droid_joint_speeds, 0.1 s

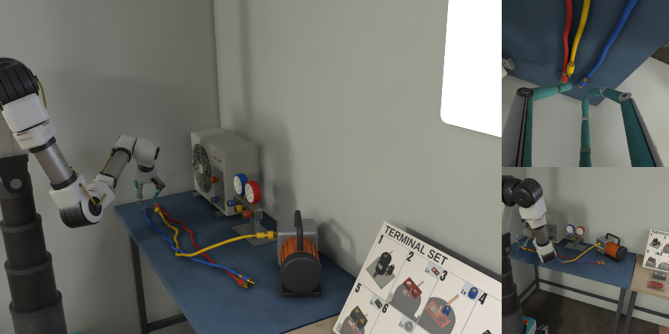R joints 15 6 -45 104 35 -80 -116, 454 164 72, 7 58 -81, -97 22 7, 27, tips 0 -38 199, 10 5 200, -9 5 199. Torso joints 473. Base. Camera -146 -1714 815, 47 82 -31, 86 -51 -4

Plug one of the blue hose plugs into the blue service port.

[0.00, -0.03, -0.04, -0.07, -0.03, 0.06, 0.00, 0.84, 0.000, 0.000, 0.000, 0.000, 0.000, 0.000, 0.000, 0.000, 0.000, 0.000, 0.000, 0.000, 0.00]
